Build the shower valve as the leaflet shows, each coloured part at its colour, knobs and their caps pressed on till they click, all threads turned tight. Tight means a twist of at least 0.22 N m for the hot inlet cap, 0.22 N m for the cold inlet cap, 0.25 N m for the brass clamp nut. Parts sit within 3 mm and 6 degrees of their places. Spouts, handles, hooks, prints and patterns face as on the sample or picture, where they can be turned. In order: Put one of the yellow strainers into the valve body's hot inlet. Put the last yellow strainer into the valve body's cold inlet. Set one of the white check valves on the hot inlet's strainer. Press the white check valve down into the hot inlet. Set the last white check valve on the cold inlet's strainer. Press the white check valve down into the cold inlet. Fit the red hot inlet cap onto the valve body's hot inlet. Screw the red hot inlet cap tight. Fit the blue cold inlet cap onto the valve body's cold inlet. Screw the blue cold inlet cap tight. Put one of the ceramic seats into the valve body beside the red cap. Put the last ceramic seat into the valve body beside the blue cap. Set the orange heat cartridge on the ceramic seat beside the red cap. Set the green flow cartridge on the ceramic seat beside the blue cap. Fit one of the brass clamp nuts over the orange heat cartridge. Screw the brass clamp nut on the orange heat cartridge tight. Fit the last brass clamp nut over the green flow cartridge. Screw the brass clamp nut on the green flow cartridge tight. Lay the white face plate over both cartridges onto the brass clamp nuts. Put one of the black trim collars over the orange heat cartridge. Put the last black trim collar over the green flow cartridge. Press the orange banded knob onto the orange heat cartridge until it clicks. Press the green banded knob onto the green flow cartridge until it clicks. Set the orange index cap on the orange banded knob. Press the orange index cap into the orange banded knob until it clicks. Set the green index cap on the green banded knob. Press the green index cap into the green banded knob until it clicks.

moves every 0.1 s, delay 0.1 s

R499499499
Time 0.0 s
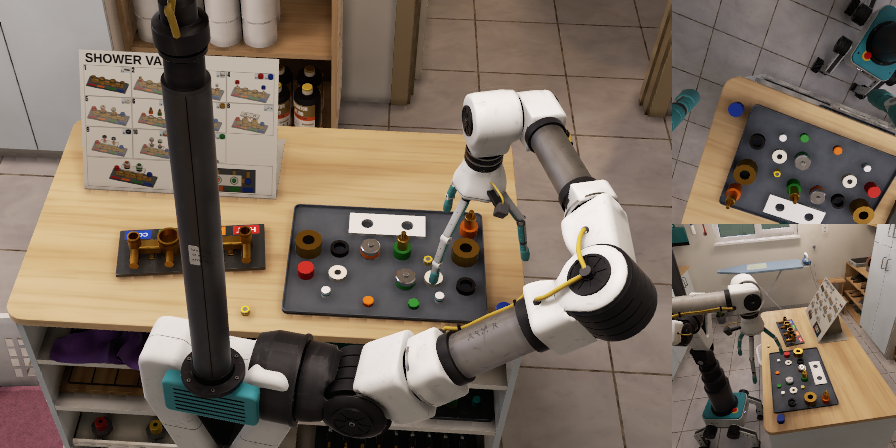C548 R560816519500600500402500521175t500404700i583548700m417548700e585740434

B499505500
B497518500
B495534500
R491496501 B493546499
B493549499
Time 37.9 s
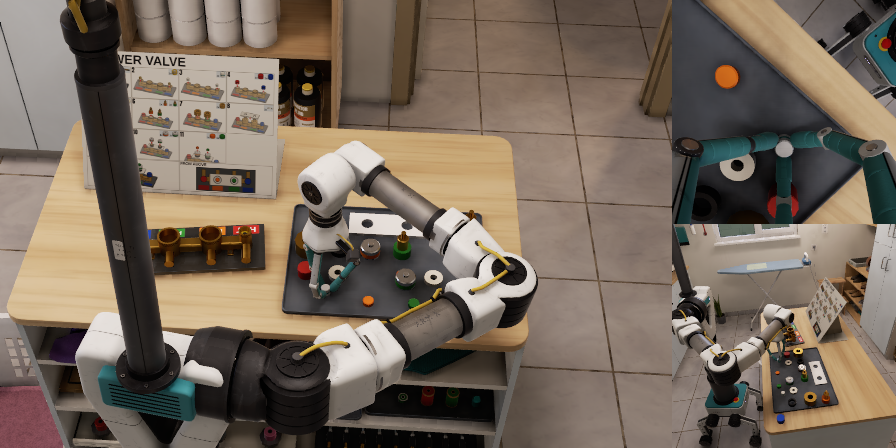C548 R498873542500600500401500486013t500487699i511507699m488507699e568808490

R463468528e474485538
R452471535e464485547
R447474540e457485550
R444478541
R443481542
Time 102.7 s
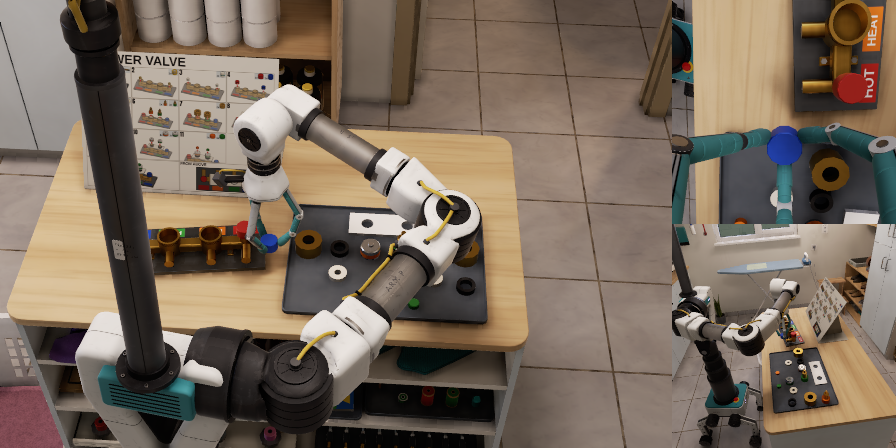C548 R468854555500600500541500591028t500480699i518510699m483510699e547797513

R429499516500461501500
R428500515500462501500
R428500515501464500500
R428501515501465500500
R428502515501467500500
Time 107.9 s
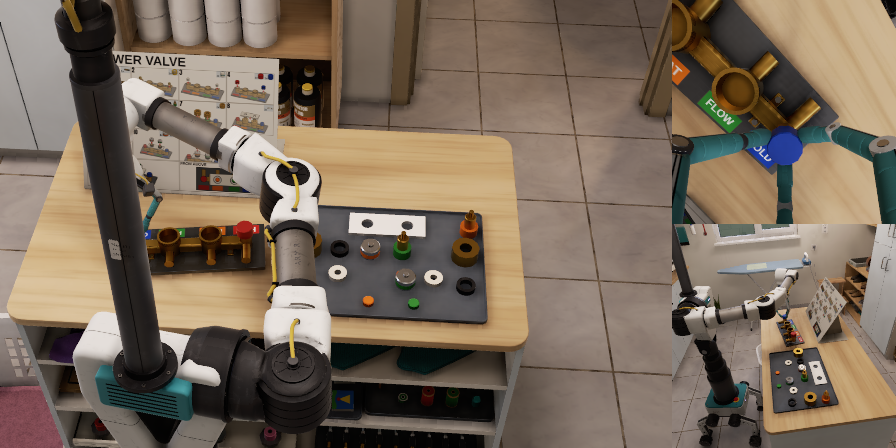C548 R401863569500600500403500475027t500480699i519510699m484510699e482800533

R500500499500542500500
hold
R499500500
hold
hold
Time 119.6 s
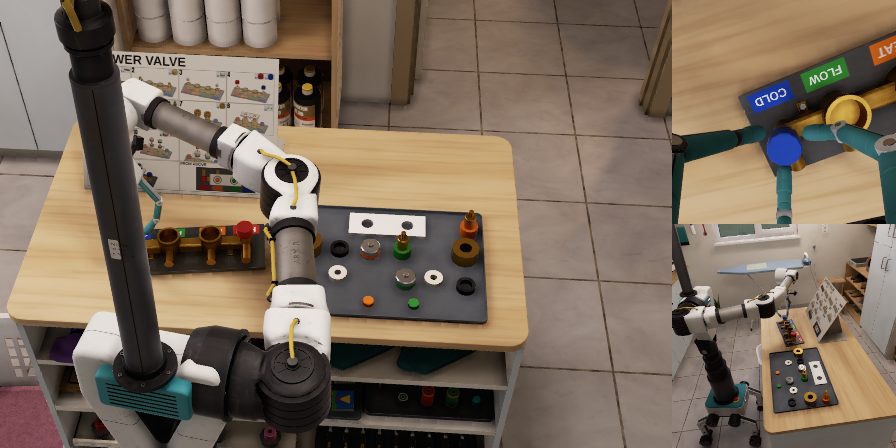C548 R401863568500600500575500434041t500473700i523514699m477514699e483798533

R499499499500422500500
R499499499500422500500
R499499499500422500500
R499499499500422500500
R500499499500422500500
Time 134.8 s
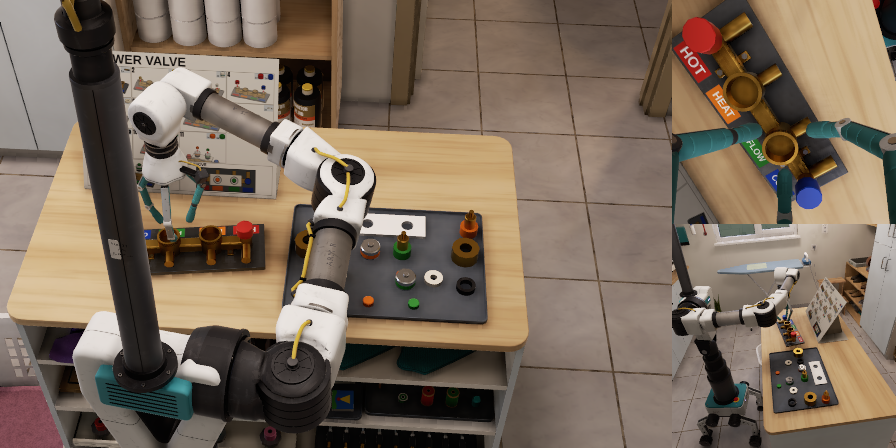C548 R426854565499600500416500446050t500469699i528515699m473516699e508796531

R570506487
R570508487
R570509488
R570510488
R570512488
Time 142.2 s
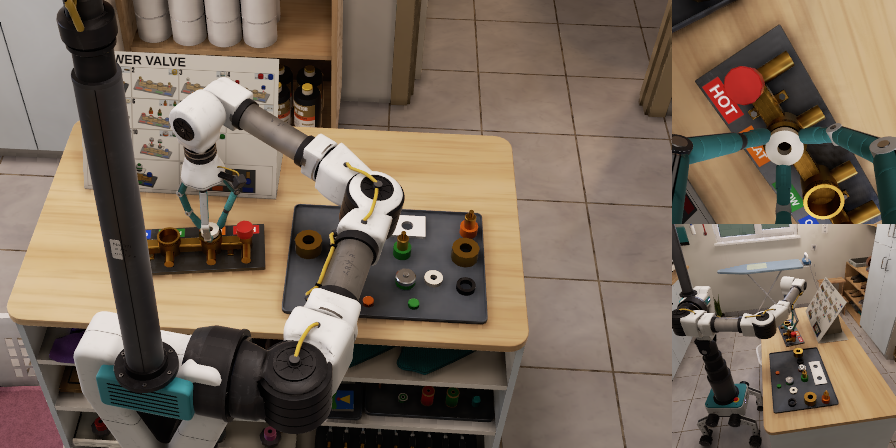C548 R440864571500600500416500446030t500479699i519511699m481510699e517803529

R499501499t500508498i489493497m513493496
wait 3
Rt500506498i492495497m509495497
Rt500502499i497498499m503498499
Rt500499500i501500500m499500500
Rt500499500i501501500m499501500
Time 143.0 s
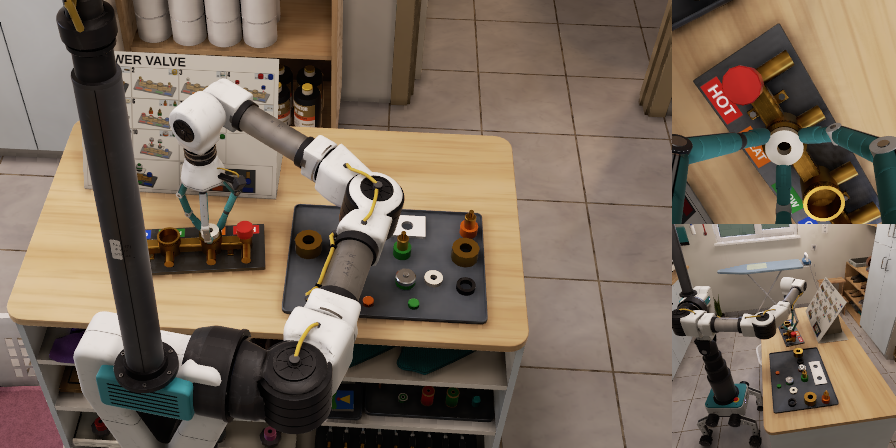C548 R439864571500600500416499446031t500479699i519511699m481511699e517803529

Rt500498500i502501500m498501500
Rt500498500i502502500m498501500
Rt500495500i504503500m495503500
Ri504502500m494504500
Rt500496500m496503500
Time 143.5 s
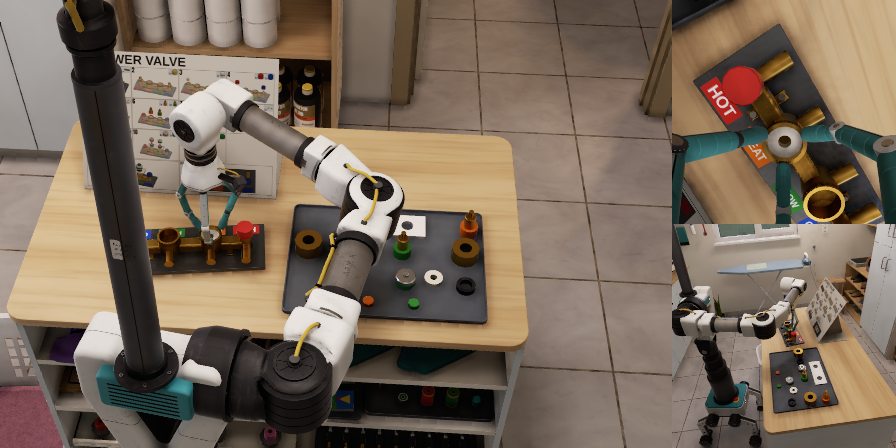C548 R440865571500600500416499446038t500475699i522513699m478512699e517803529

Rt500498501m499501501
R499498499
R499492499
R499487499
R499487499
hold
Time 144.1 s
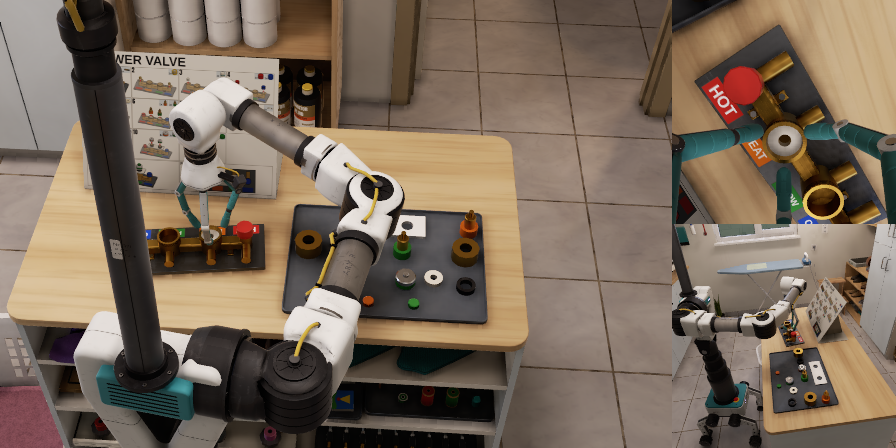C548 R440863571500600500416499446046t500470700i525514699m474515700e517802529

hold
hold
hold
R500492499t500498500i502501501m499501500
R505486498
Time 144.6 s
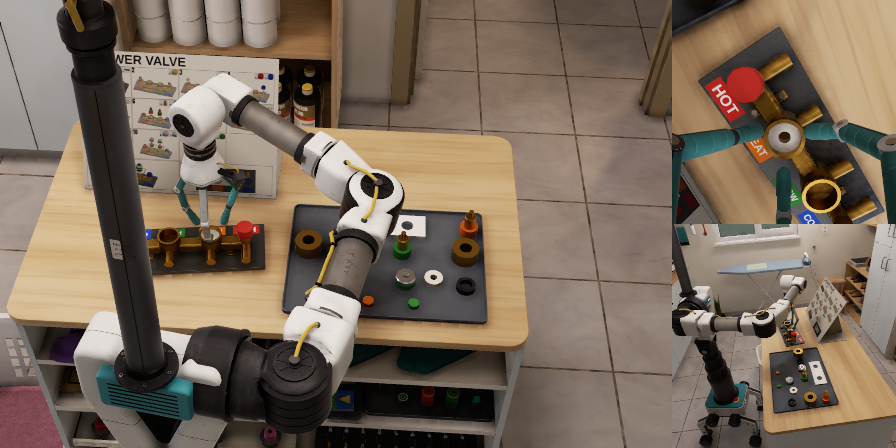C548 R440861571500600500416499446046t500470700i525514699m474515700e517802529

R519481495500501500500i502501500
R535482492
R551486489
R561490487500501500500
R566495485500502499500
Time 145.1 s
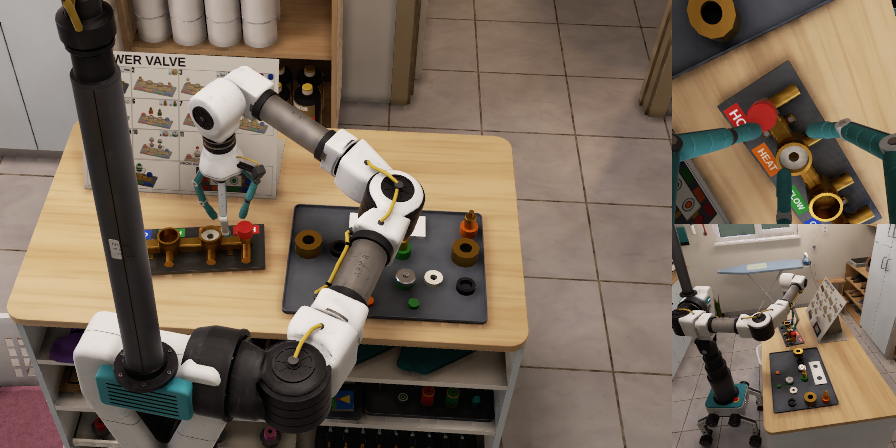C548 R452855569499600500416499446050t500468700i527516699m473516700e525799526

R568498485
R568502485
R568503485500501500500
R567505485500502500500e547503458
R567506485
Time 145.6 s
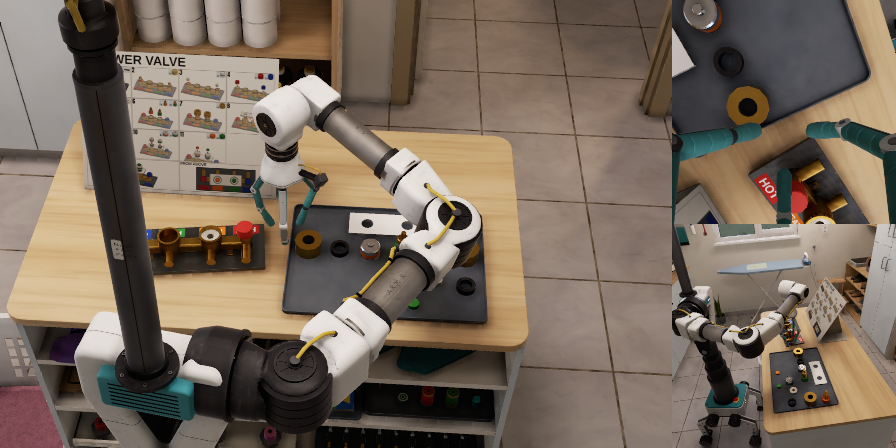C548 R481855565499600500414500448050t500468700i527516699m473516700e548800513

R567507485499502499500
R567508485
R567509485499502499500
R567509486
R566510485500502500500
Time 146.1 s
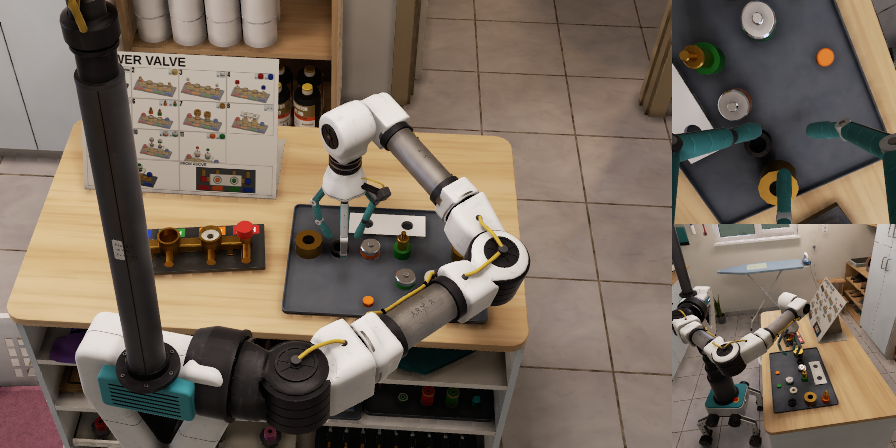C548 R509859560500600500413500450050t500468700i527516699m473516700e565802495

R566512486
R566514486
R566515486500501499500
R562517486
R555517487500502499500
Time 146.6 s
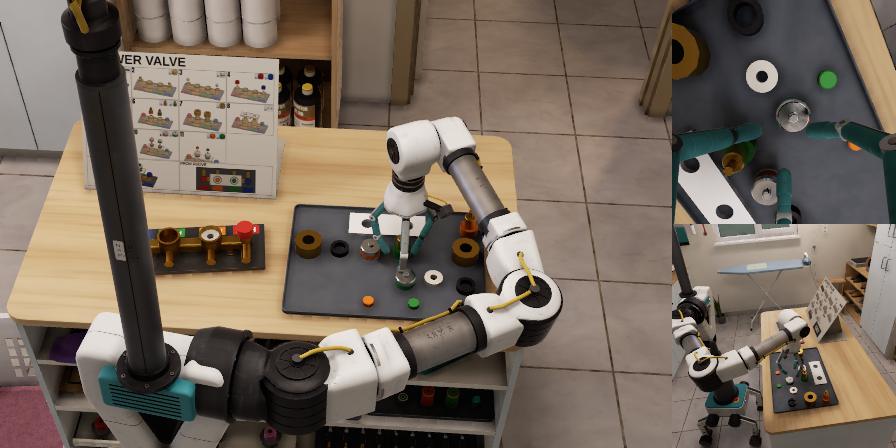C548 R537865555499600500412499452050t500468700i527516699m473516700e575804477

R540518491e508502476
R525517494
R512511497
hold
hold
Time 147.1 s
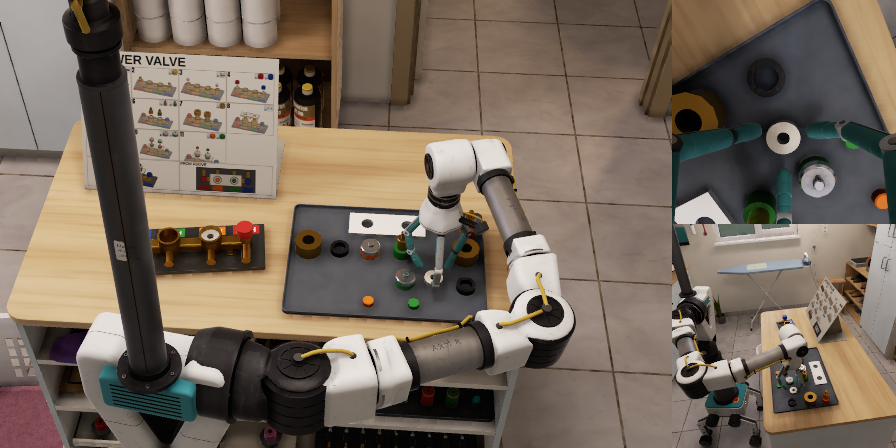C548 R552872552500600500412500453050t500468700i527516699m473516700e579805468

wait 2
R498504499
R498510499
R498513499
R499511499
R499506499
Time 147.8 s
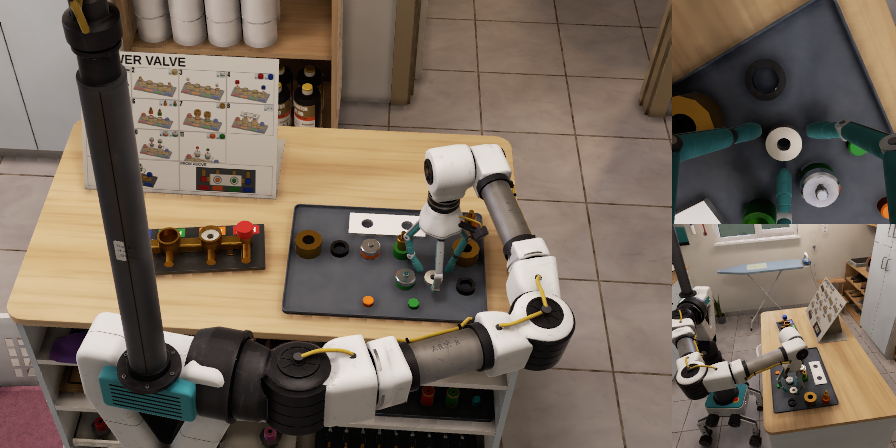C548 R552875552500600500412500453050t500468700i527516699m473516700e579806468

R499502499
hold
hold
Rt500503500i498499500m503498500
Rt500506500i496498500m505497500
Ri496498500
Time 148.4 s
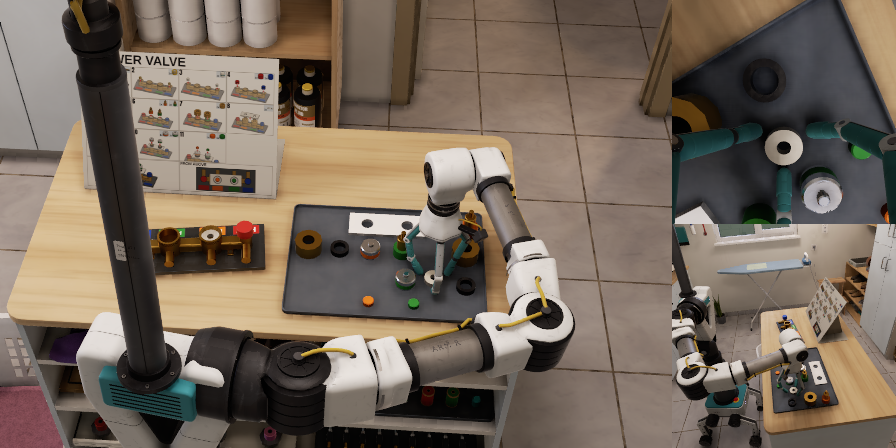C548 R552877552500600500412500453047t500470700i526515699m475515700e579807468

Rt500506500i496498500m505497500
Rt500506500i496498500m505497500
Rt500506500i496498500m505497500
Rt500501500i496498500m501499500
Rt500503499i498499500m503498499
Rt500507498i493496498m509495497
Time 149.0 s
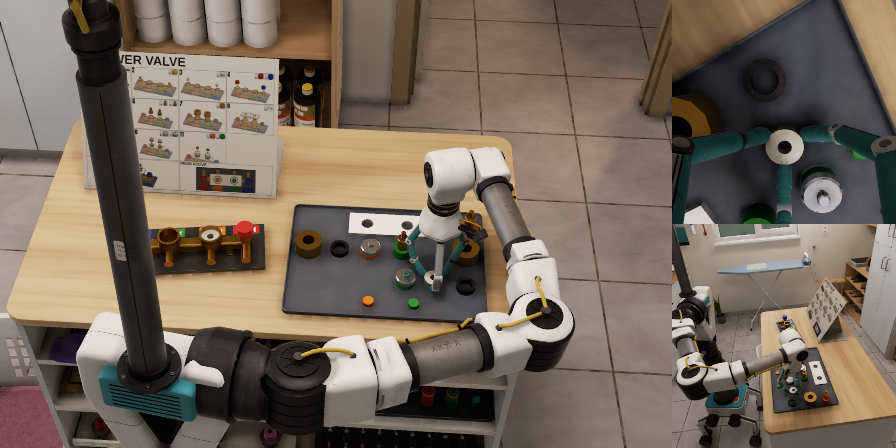C548 R552877552500600500412500453033t500478700i521512700m481511700e579807468

Rt500510497i490494497m513493496
Rt500508498i492495497m510494497
R499493499t500507498i492495497m509493497
R498486500
R492474501
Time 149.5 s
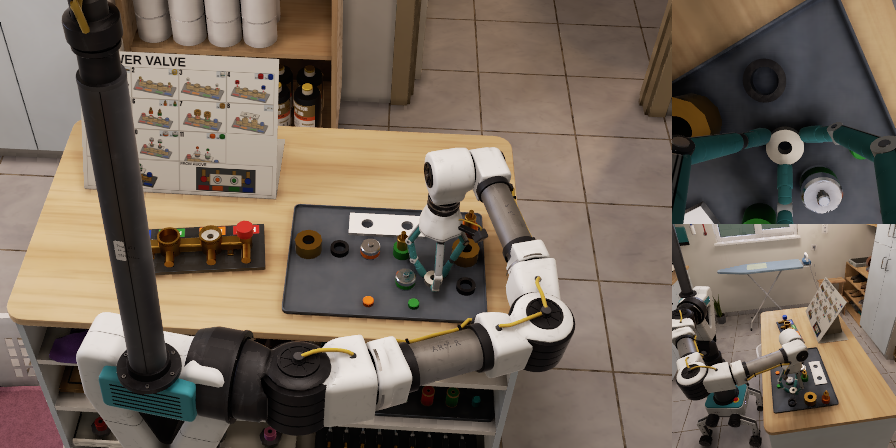C548 R552877552500600500412500453031t500480699i520512699m482512700e579807468

R483466502
R467462505
R451463507
R438469509
R432476510
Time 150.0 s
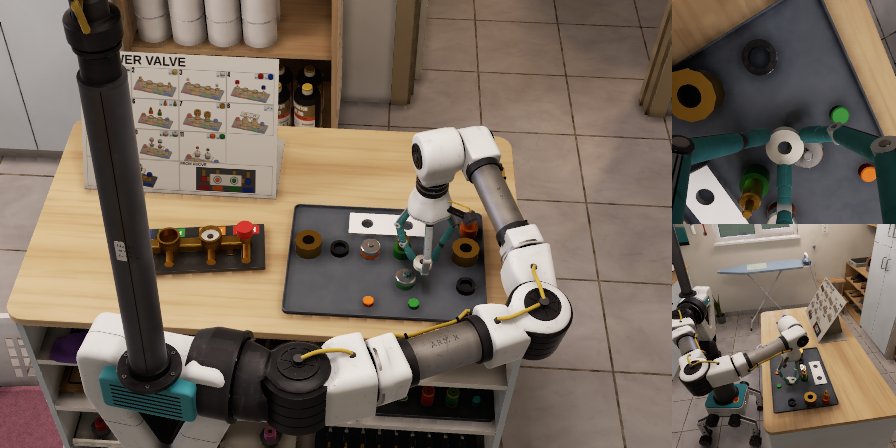C548 R544864553500600500412500453031t500479699i520512699m481511700e577804472

R429481511e483493538
R428485510
R428488511
R427491510
R427493511
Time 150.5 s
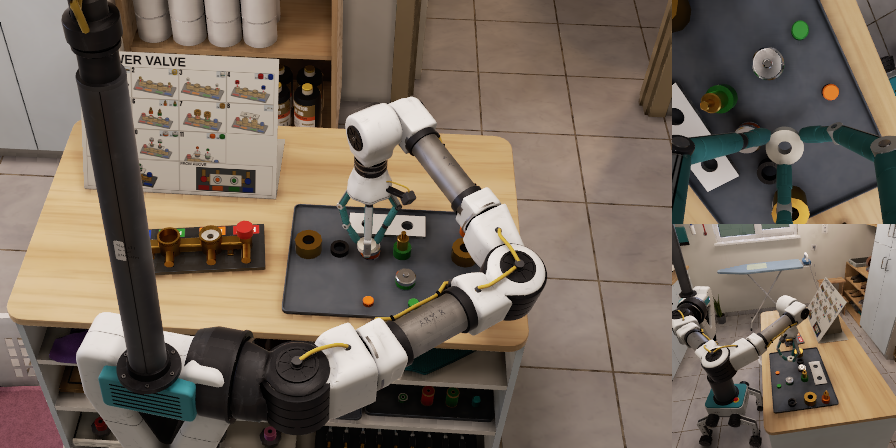C548 R515857557500600500412500453031t500479699i520512699m481511700e569801489

R427494511
R427495511
R427496510
R427497510i492496497
R428498510
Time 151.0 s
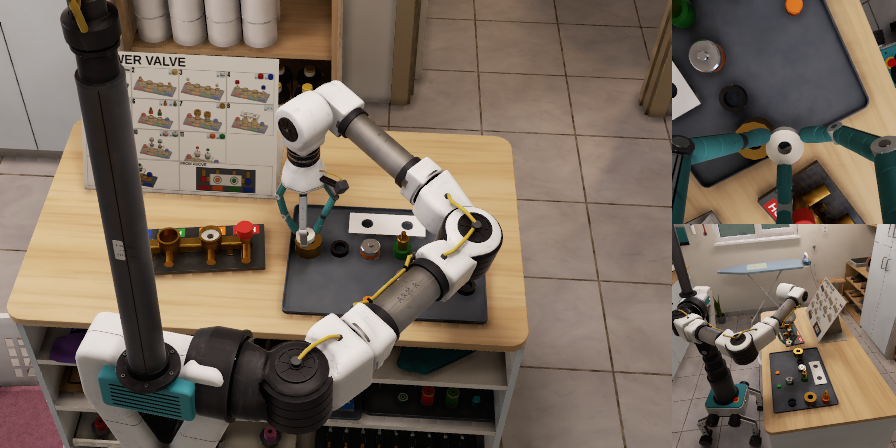C548 R485855561500600499412500453031t500479699i520512699m481511700e553800508

R428500510
R427501511
R427502511501500501500
R427503511
R428504510
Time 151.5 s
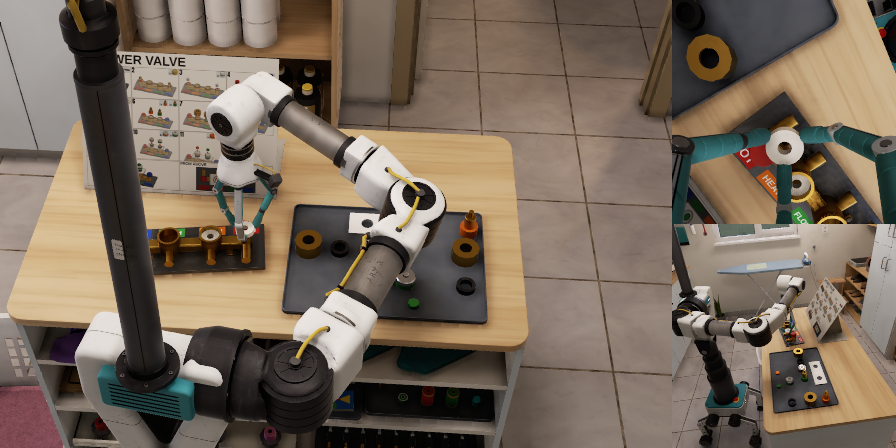C548 R455855565500600499412500453031t500479699i520512699m481511700e531799523

R428506510
R431509510
R438511509
R453513507
R469513504
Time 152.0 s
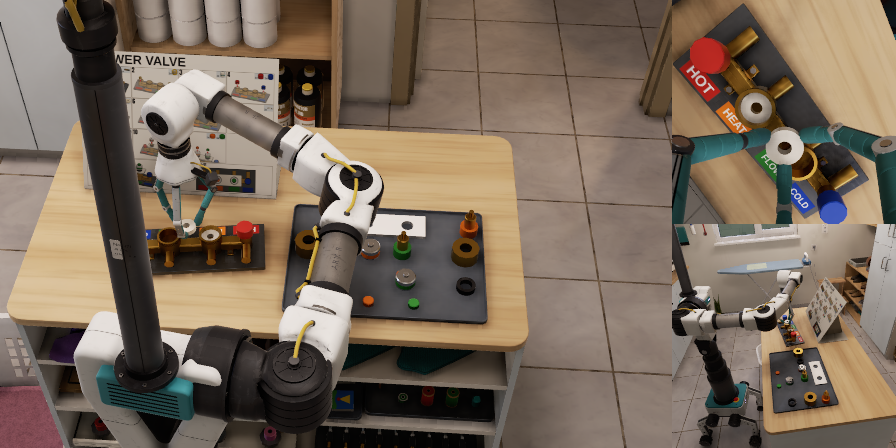C548 R426858569500600499412500453031t500479699i520512699m481511700e506799532

R485510501
R494505500
hold
hold
R499502499
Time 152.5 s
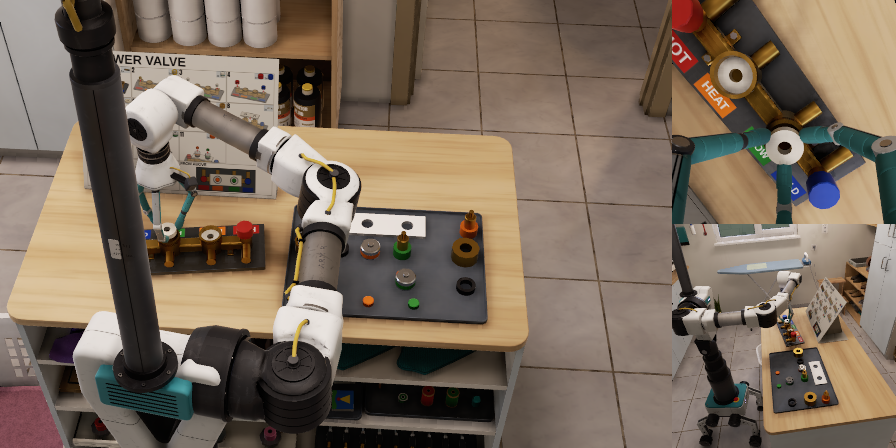C548 R418862570500600500412500453031t500479699i520512699m481511700e499801533

R499504499
R499506499
R499506499
Ri492496498m510493496
hold
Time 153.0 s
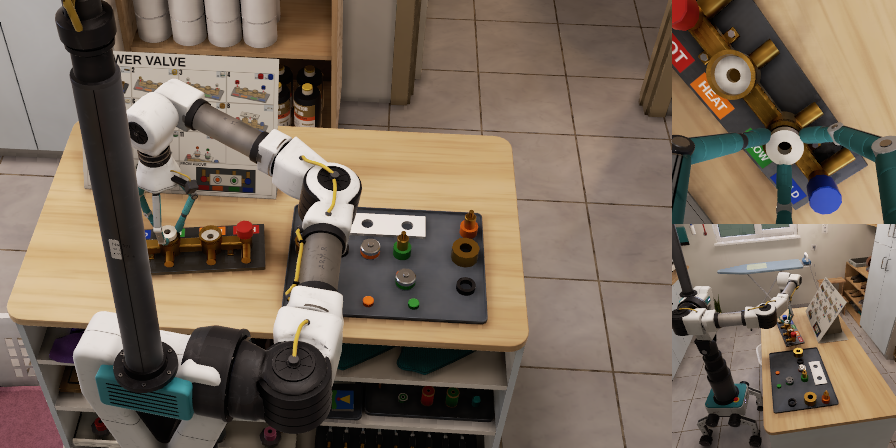C548 R418864570499600500412499453031t500479699i520512699m481511700e499802533

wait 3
Rt500503499i496498499m505496498
Rt500499500i500499500m500500501
Ri501500500m499500500
Rt500499500i501501500m498501500
Rt500498500i502502500
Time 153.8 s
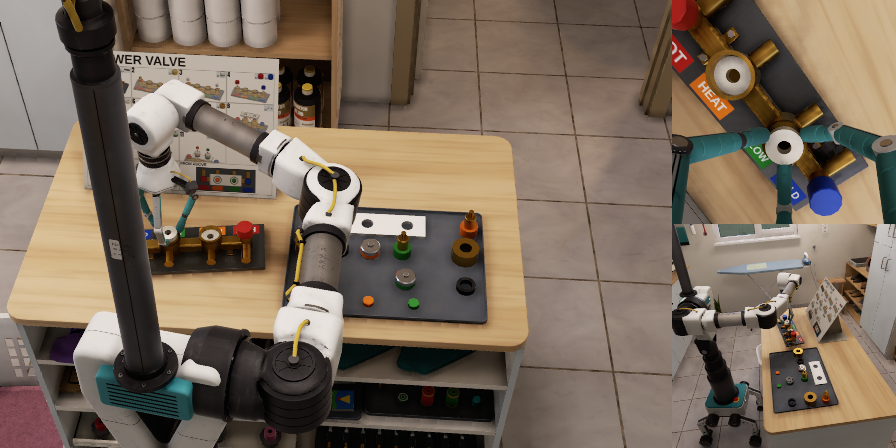C548 R419864570499600500412500453033t500478700i521512699m481511700e499802533

Rt500497500i502502500m498501500
Rt500494500i505502500m495503500
Rt500495500i503501500
hold
Rm499500500
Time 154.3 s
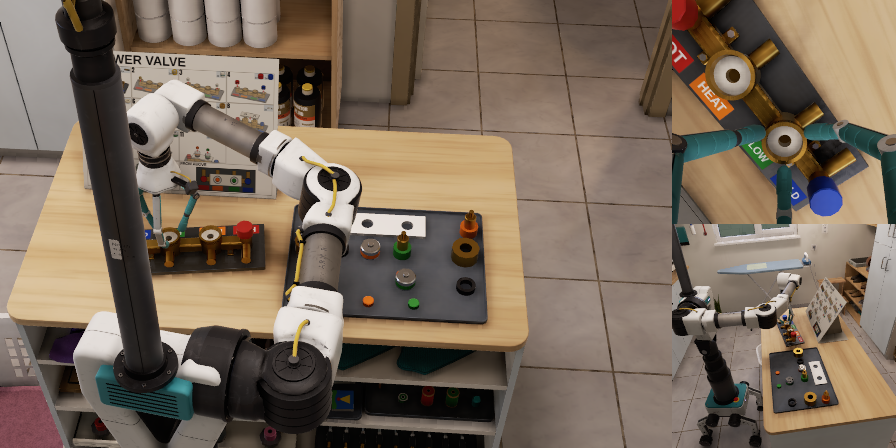C548 R418864570499600500412499453045t500472700i525515699m475515700e499802533

R499496499
R499490499
R499487499
hold
R498495499
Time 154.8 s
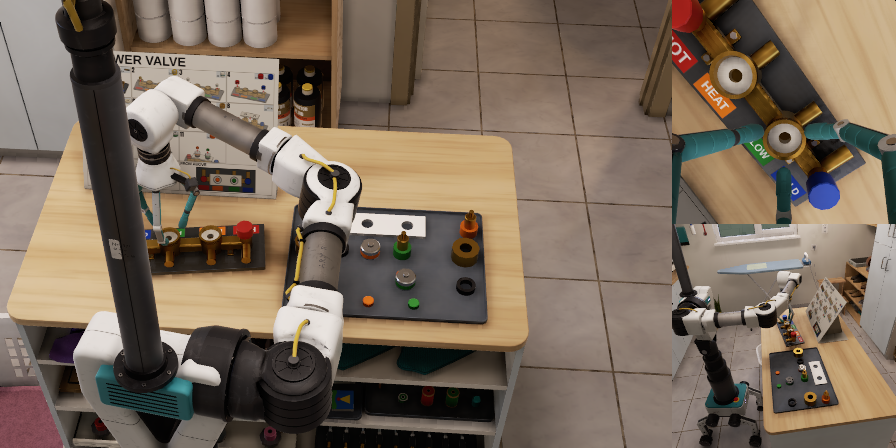C548 R419862570499600500412500453046t500471700i525515699m474515700e499801533

hold
hold
R503494500t500505500i496498500m505498500
R510490500
R525486501
R540486502t500504499i496497499m505497499
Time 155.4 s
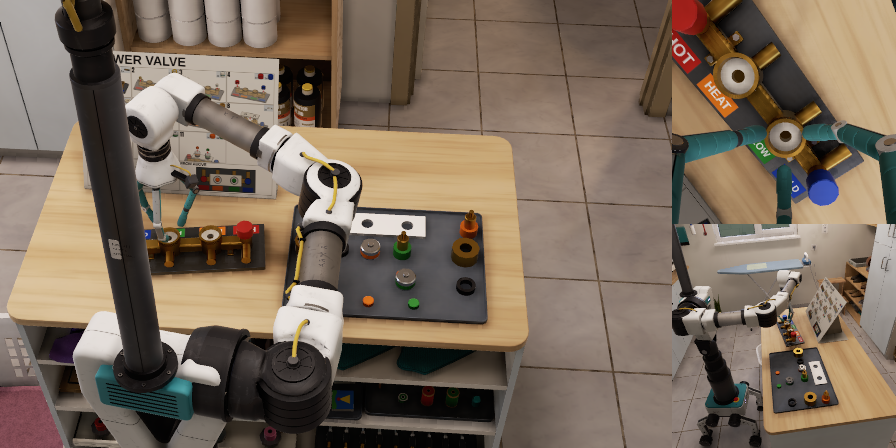C548 R419860570499600500412500453038t500475700i523513699m478513700e500800533

R556488503t500499500i499499500m500499500
R564490504t500499500m499500500
R569491504i501501501
R570492504
R570493503
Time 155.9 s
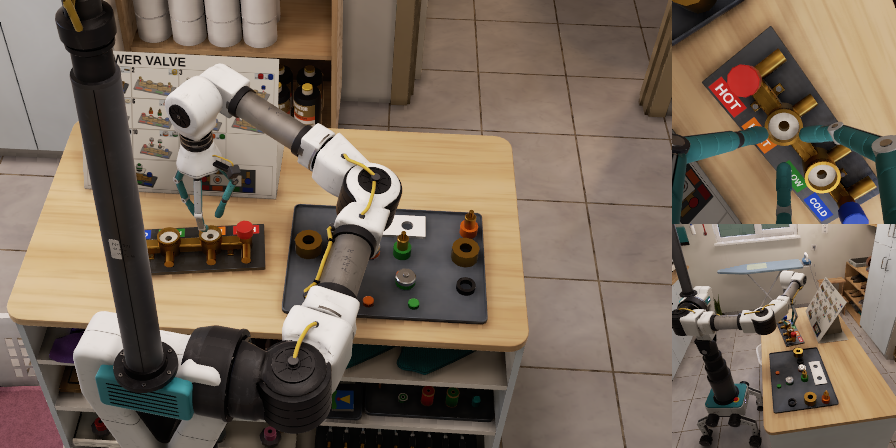C548 R441856572499600500412499453035t500476699i521512699m479512699e518798528

R570494503
R570495504
R570496504
R570496504
R570496504
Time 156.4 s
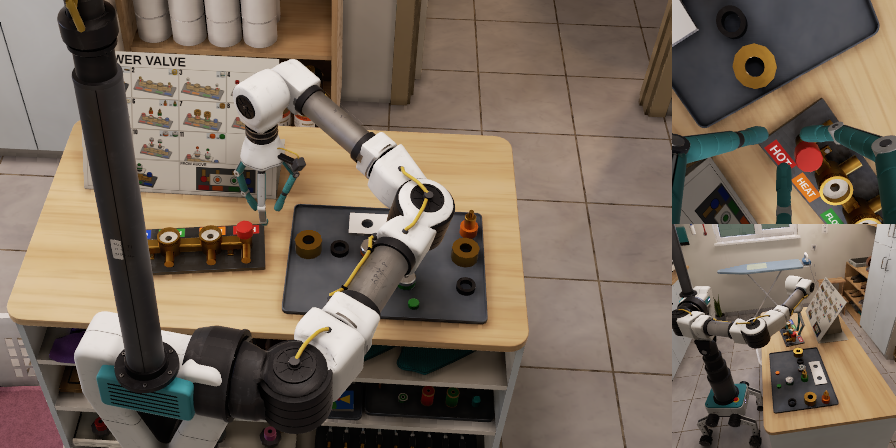C548 R471853575499600500412499453036t500476699i521512700m479512699e539798519

R570496504
R569497504500500499500
R569497504
R570498504
R570498504
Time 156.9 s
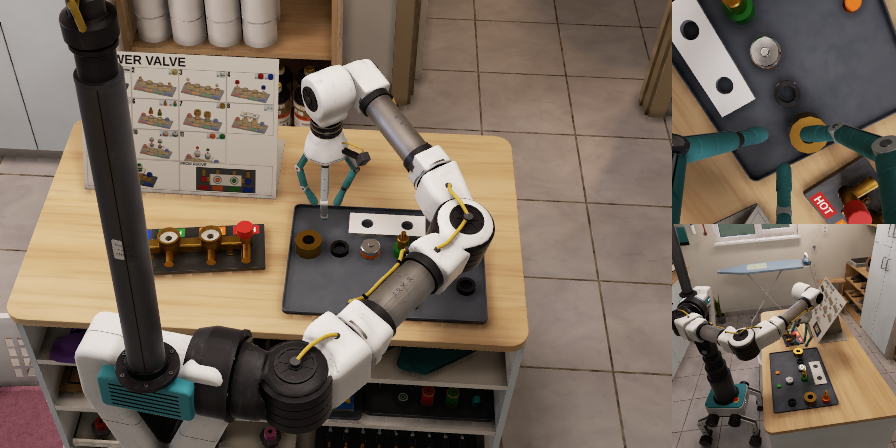C548 R500853578499600500412499453036t500476699i521512700m479512699e553798508

R570499503
R570499503
R570499503
R570500504
R570501504
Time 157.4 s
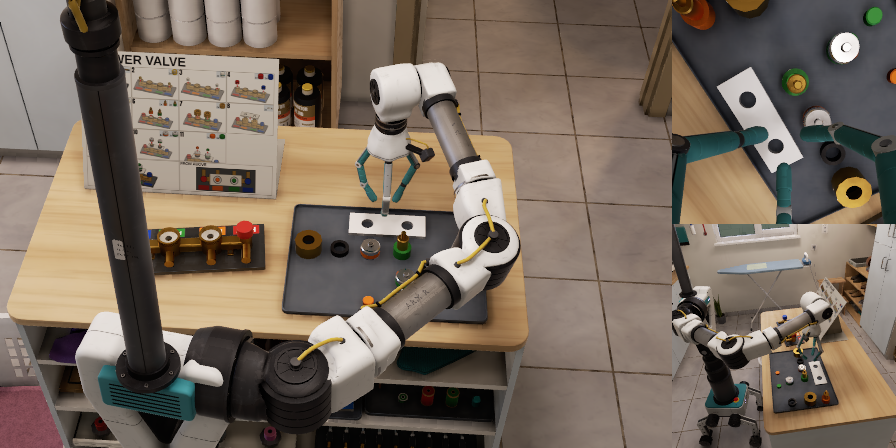C548 R530853581499600500412499453036t500476699i521512700m479512699e561798499

R569502504
R569503504
R566505503
R560507503
R545509502
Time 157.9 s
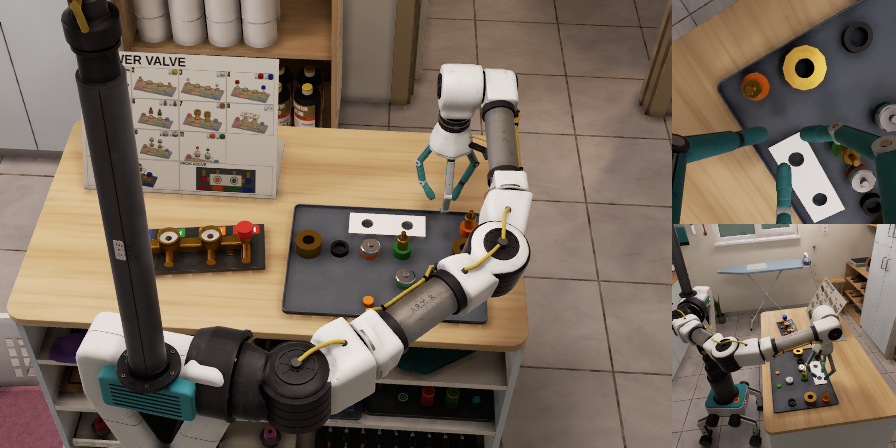C548 R559854584499600500412499453036t500476699i521512700m479512699e564797496

R529510501
R513508500
hold
hold
hold
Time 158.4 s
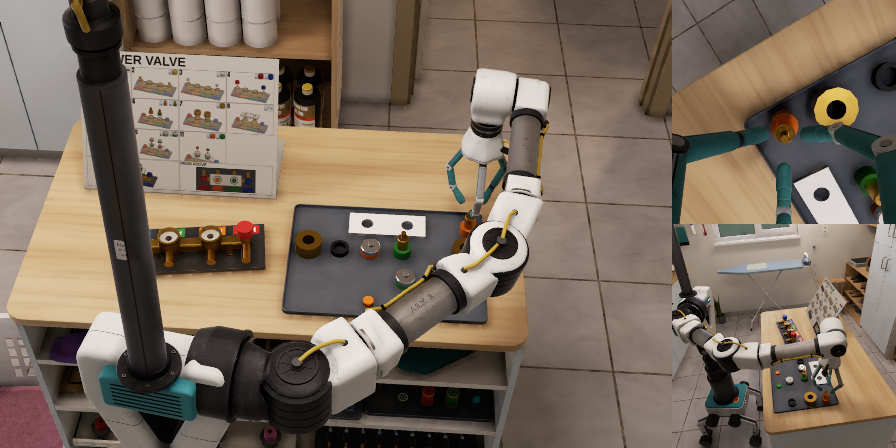C548 R572858585499600500412499453036t500476699i521512700m479512699e564798496

hold
R498508499
R498518499
R498528498
R498530498
R498526498
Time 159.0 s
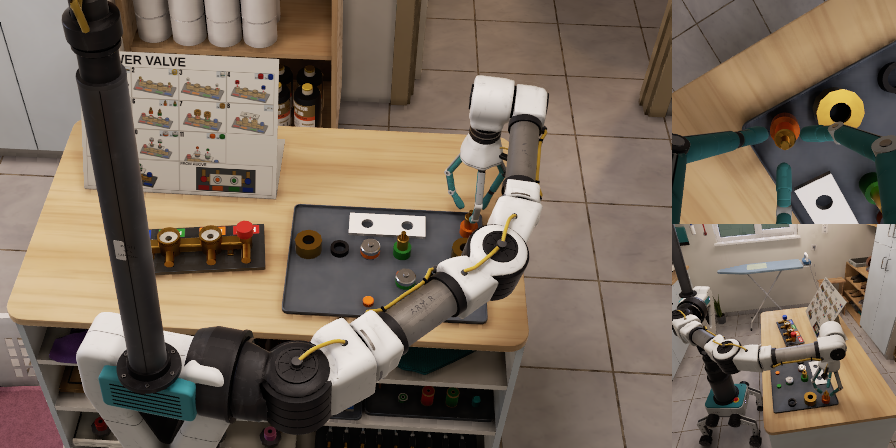C548 R572863585500600500412500453036t500476699i521512700m479512699e564800496

R499519499
R499510499
R499504499
hold
hold
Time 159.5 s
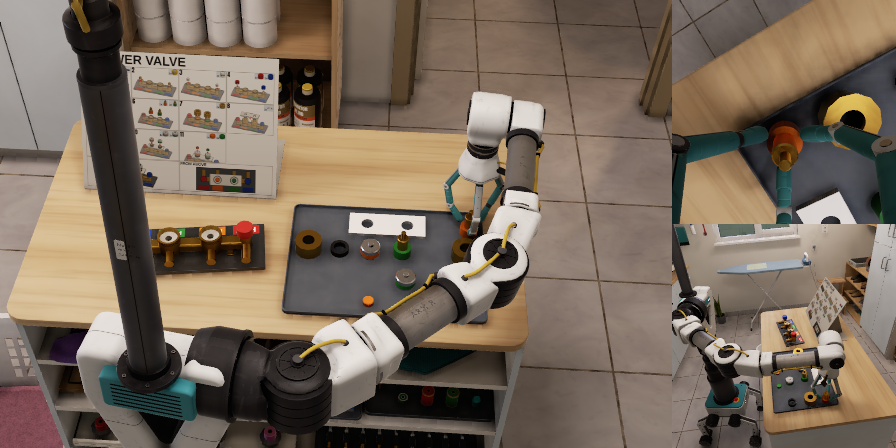C548 R572871585500600500412500453036t500476699i521512700m479512699e564804495

hold
Rt500505500i496497500m504498500
hold
Rt500505500i496497500m504498500
Rt500504500i496498500m504498500
Rt500504500i496498500m504498500
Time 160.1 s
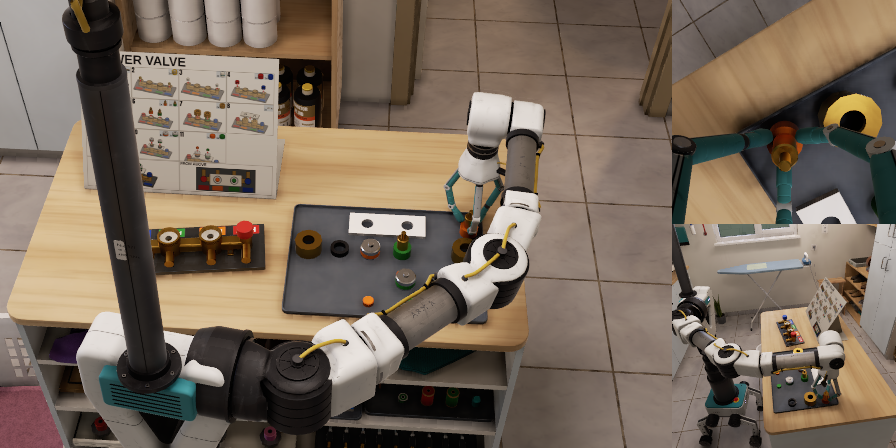C548 R572871585500600500412500453025t500481699i517509700m483510699e564804495

Rt500504500i499500500m504498500
Rt500501499i498499499m502499499
Rt500505498i492496497m507496497
Rt500509497i487493496m512493496
Rt500507498i491495497m509494497
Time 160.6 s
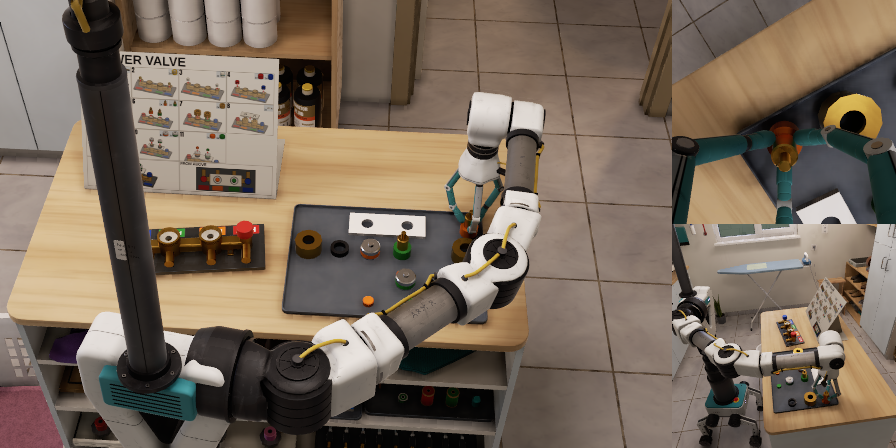C548 R572871585500600500412500453020t500484699i514508699m486509699e564804495

R498495499
R496490499i491495497
R489483498m510494497
R479477497t500507498
R464474496m510494496e501490499
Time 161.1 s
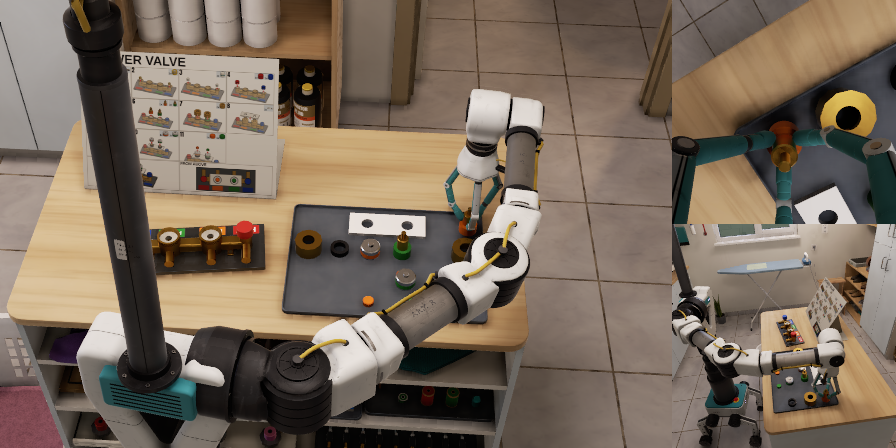C548 R571869585500600500412500453019t500485699i514508699m486508699e564803495

R450473496i490494497
R438475495t500509497i489493496m512493495
R432477495t500510497i487493495m513492495
R429480494
R429482494
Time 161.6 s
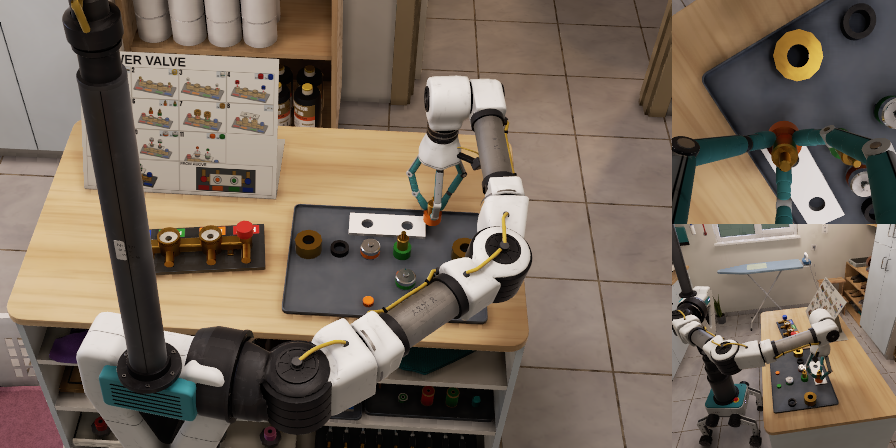C548 R549859583500600500412500453019t500485699i514508699m486508699e565799495

R429484494
R429485494
R429486494
R428488494
R428489494
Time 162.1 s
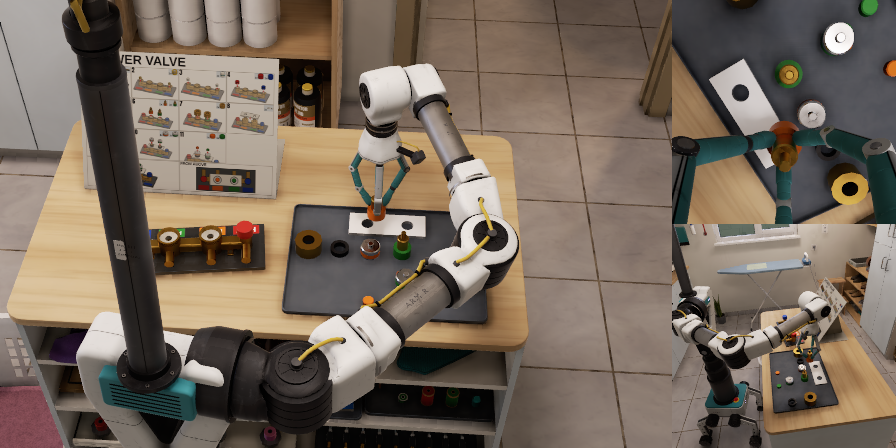C548 R520853580500600500412500453018t500485699i514508699m486508699e560798500

R428490494
R428491494
R428492494
R428493494e469495527
R428494495e466494527
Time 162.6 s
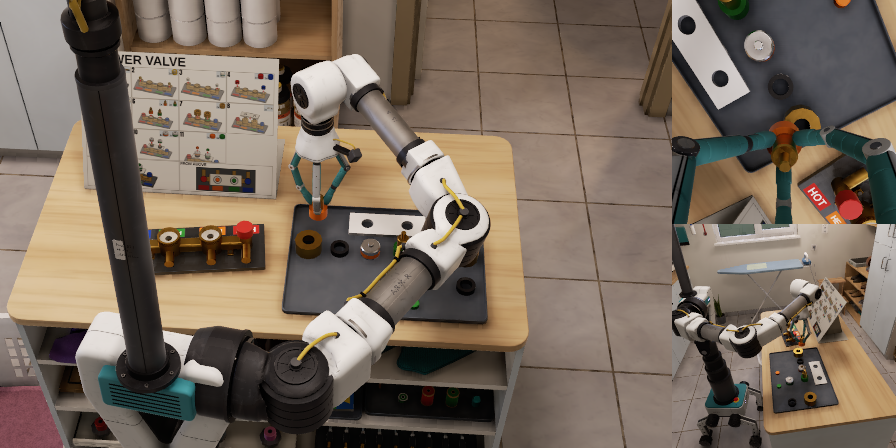C548 R491850577500600500412500453018t500485699i514508699m486508699e550797511

R428495495
R428497494
R428499494
R428502494
R431506494
